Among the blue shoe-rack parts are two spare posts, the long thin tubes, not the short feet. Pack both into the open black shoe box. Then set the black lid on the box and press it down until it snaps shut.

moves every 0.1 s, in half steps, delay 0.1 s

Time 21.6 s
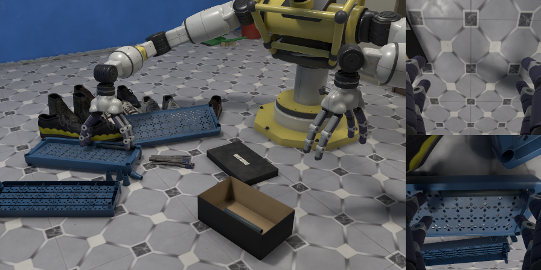C527 R380728675497597475599499484200t529387734i529612734m471613735r471387734e434640802 L625678586500600500586500551202t529617735i529383735m471383735r471617735e741605571

R500496500
R500496500i500498501
R500496500
R503496499i500501500
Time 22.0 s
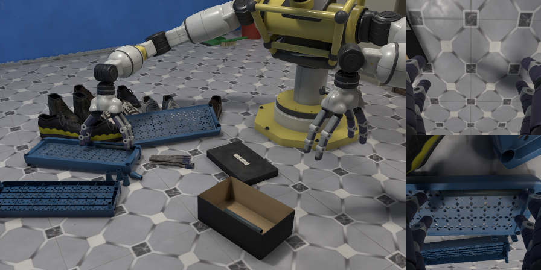C527 R380727675496597475599500484198t529387734i529611735m471613735r471387734e434640803 L625678586500600500586500551202t529617735i529383735m471383735r471617735e741605571

hold
Ri500502499
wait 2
R504502498
R509504496
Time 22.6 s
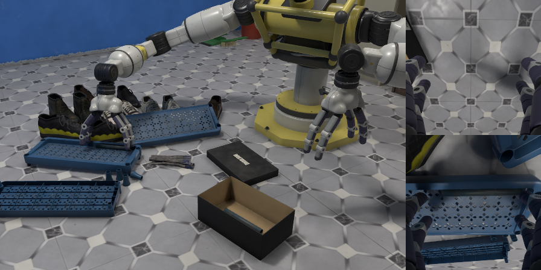C527 R381727675496597475599500484200t529387734i529613734m471613735r471387734e434640803 L625678586500600500586500551202t529617735i529383735m471383735r471617735e741605571

R510510495503500499500
R508514495
R499512497
R492506502
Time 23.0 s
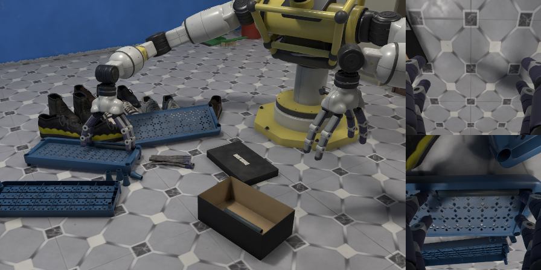C527 R382729674496597476599500484200t529387734i529613734m471613735r471387734e434641801 L625678586500600500586500551202t529617735i529383735m471383735r471617735e741605571

R489500502
R492500502
R500502500
R506502499
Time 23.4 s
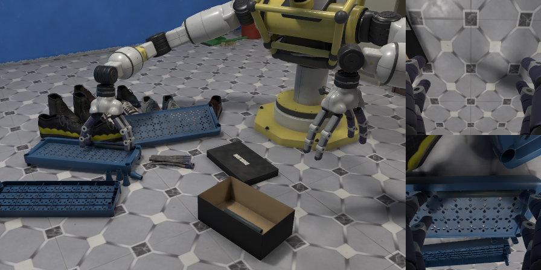C527 R381730675496597476599500484200t529387734i529613734m471613735r471387734e434641801 L625678586500600500586500551202t529617735i529383735m471383735r471617735e741605571

R508508498
R506514499
R503516499
R500512500
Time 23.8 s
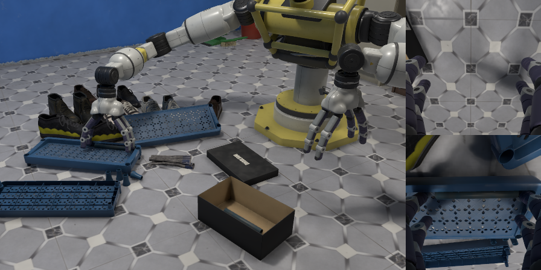C527 R382732674496597476599500484200t529387734i529613734m471613735r471387734e435642801 L625678586500600500586500551202t529617735i529383735m471383735r471617735e741605571

hold
hold
hold
Rt500513500i500487500m500488500r500513500
hold
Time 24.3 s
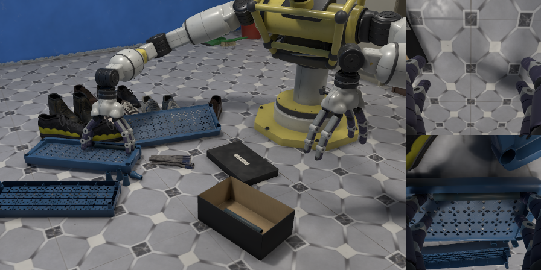C527 R382732674496597476599500484193t529391734i529609735m471609735r471391735e435642801 L625678586500600500586500551202t529617735i529383735m471383735r471617735e741605571

Rt500510500i500488500m500489500r500512500
Rt500505500m500490500
Rt500492500i500501500m500496500r500505500
Rm500496500r500505500
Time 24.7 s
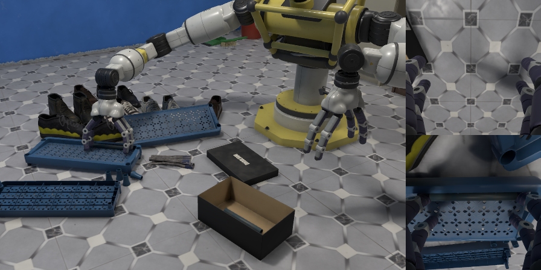C527 R382733675496597476599500484176t529399734i529600734m471595735r471402734e435642801 L625678586500600500586500551202t529617735i529383735m471383735r471617735e741605571

Rt500501501i500494501m500497500r500504501
Rt500512502i500485502m500490501r500510502
Rt500517502i500479502m500483502r500516502
Ri500480502r500515501
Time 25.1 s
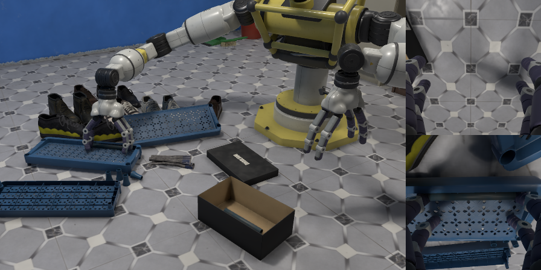C527 R382732675496597476599500484174t529398735i529597735m471588735r471411736e435642801 L625678586500600500586500551202t529617735i529383735m471383735r471617735e741605571

Rt500514501i500479502m500489500r500511500
Rm500495500
Rt500512502i500484502m500501500r500499500
Rt500509502i500488502m500506500r500493500
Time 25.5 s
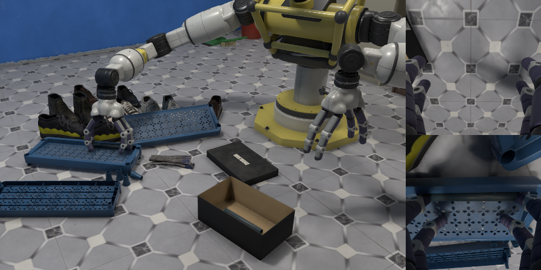C527 R382732675496597476599500484173t529398734i529596734m471576736r471424736e435642801 L625678586500600500586500551202t529617735i529383735m471383735r471617735e741605571

Rt500508501i500490501m500509499r500491499
R499496497t500506501i500493501m500509499r500491499
R499484494i500494501m500508499r500493499
R499464487t500504501i500494501r500494499
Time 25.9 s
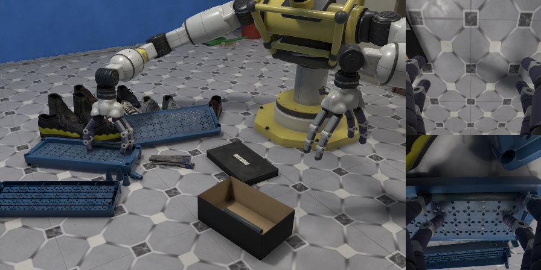C527 R382731674496597476599500484174t529398734i529598734m471587735r471413735e435642801 L625678586500600500586500551202t529617735i529383735m471383735r471617735e741605571

R499444483m500504499
R504428474500502500500i500495501r500497500
R515416469t500504501m500502500e489470484
R530414464500504500500t500505501i500493501m500499500r500501500
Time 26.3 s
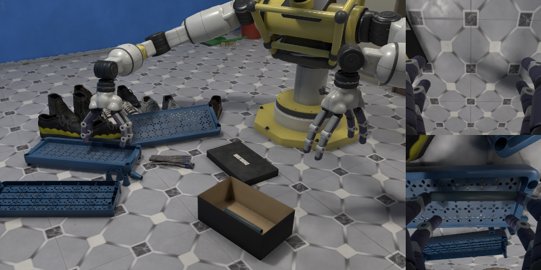C527 R383718669495597476598500483175t529397734i529598734m471590735r471409735e433638798 L625678586501600500586500551202t529617735i529383735m471383735r471617735e741605571

R544412457498506499500t500508502i500488502m500495501r500506501
R563428445498506499500t500512502i500483502m500489501r500511501
R577448435497508501500t500514502i500480502m500487501r500513501
R587468427497508501500t500513502i500481503m500492501r500508501
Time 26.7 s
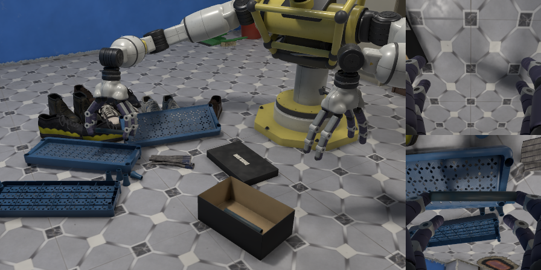C527 R397701657492596474597501476172t529399734i529597734m471578736r471421736e432635793 L625678586501600500586499551202t529617735i529383735m471383735r471617735e741605571

R590486425497508501500t500510502i500486502m500501500r500499500
R593494421497508501500t500508502i500489502m500506500r500494500
R589498424497510501500t500506501i500491501m500508499r500492499e512514439
R590500422496510500500t500506501i500493501m500507499r500493499e514514438
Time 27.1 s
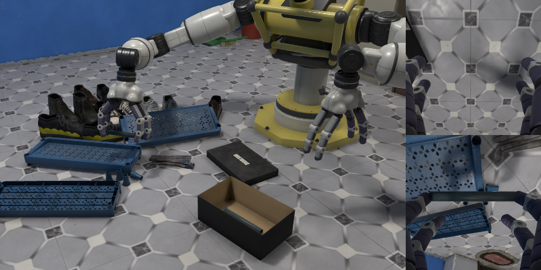C527 R413700643489596473595502470174t529398734i529597734m471583736r471417736e434638781 L625678586501600500586499551202t529617735i529383735m471383735r471617735e741605571

R593500421496508500500t500505501i500494501m500506499r500494499
R593504424496508500500m500505500
R589502424496508500500t500504501i500494502r500497500
R590500422494508501500m500502500r500497500
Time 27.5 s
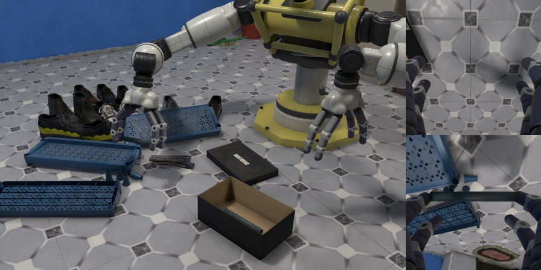C527 R434700625487595471593501462175t529398734i529598734m471590735r471411735e438642767 L625678586501600500586499551202t529617735i529383735m471383735r471617735e741605571

R590502425494508501500i500493501m500499500r500499500
R592504426494510501500t500508501i500488501m500495500r500505500
R590500425494510501500t500512502i500483502m500490501r500511501
R589500424496508502500t500515502i500480503m500487501r500514501e541506417
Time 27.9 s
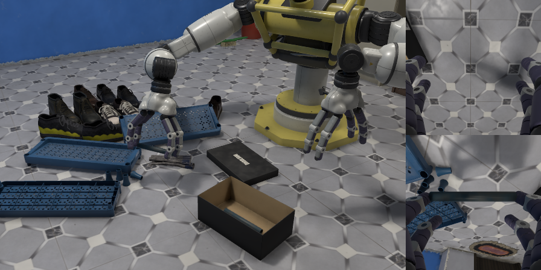C527 R452701609483594469589501455173t529398734i529597734m471583736r471417736e446646751 L625678586501600500586499551202t529617735i529383735m471383735r471617735e741605571

R589502424496508502500t500512502i500482503m500492501r500507501e544504416
R590502425496510502500t500509502i500487502m500501500r500499500e549506415
R592504426494510501500t500507502i500489502m500507500r500493500e552510417
R591502423494510501500t500506501i500491501m500508499r500492499
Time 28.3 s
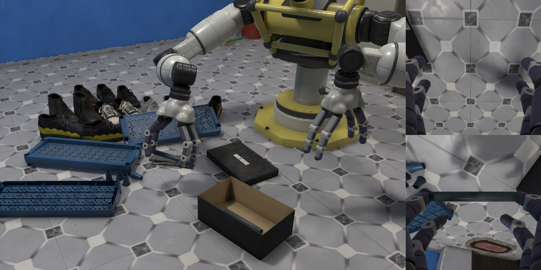C527 R470701594480593469586501448174t529398734i529597734m471582736r471418736e456648733 L625678586501600500586499551202t529617735i529383735m471383735r471617735e741604571

R591498423493510503500t500506501i500493501m500507499r500493499
R591500423493508503500t500505501i500494501m500505499r500494499
R590504425494508501500m500504500
R591502423494510501500t500504501i500495502m500503500r500497500
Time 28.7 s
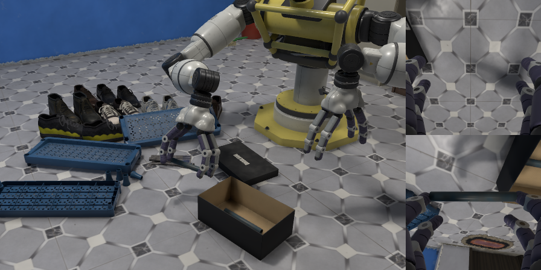C527 R489701577477592469581501442174t529398734i529597734m471588735r471411735e470648715 L625678586501600500586499551202t529617735i529383735m471383735r471617735e741604571

R590500425495510504500m500503500r500498500
R590500425493510503500t500505501i500492502m500500499r500501500e580486423
R593502421493510503500t500508501i500487501m500494500r500506500e585482426
R590502425493508503500t500512502i500481502m500488501r500511501e588480428
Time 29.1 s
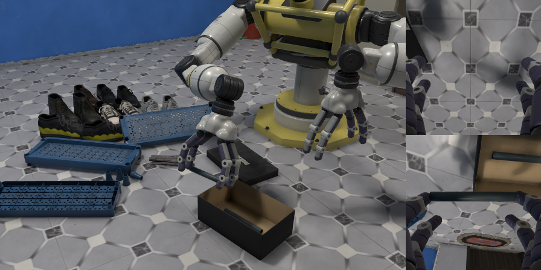C527 R505702563473591469577501436174t529398734i529597734m471588735r471412735e487645699 L625678586501600500586499551202t529617735i529383735m471383735r471617735e741604571

R590502425493510503500t500514502i500479502m500487501r500513501
R583500429492510505500t500512502i500483502m500494501r500506501
R576500437493508503500t500509502i500487502m500503500r500498500
R560500450493504503500t500507502i500490502m500507500r500492500
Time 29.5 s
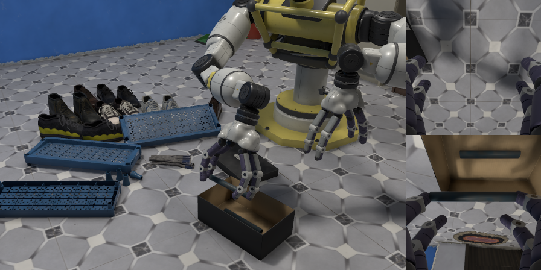C527 R524702548469590470571501430173t529398734i529596734m471580736r471420736e508639685 L625678586501600500586499551202t529617735i529383735m471383735r471617735e741604571

R538498467494502501500t500507501i500492501m500508499r500492499
R518500483494500501500t500506501i500494501m500507499r500493499
R507502493t500505501i500494501m500505499r500495499
Rt500504501m500504500r500496500
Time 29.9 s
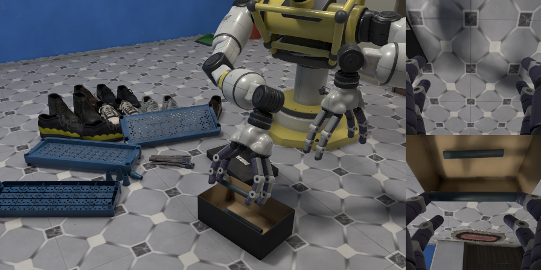C527 R528702544468589468571501429174t529398734i529598734m471587735r471413735e516637681 L625678586501600500586499551202t529617735i529383735m471383735r471617735e741604571

Ri500494501m500503500r500497500
Rt500504501i500495501
Rt500506501i500491502m500498500r500502500
R500502500t500510502i500485503m500492501r500508501
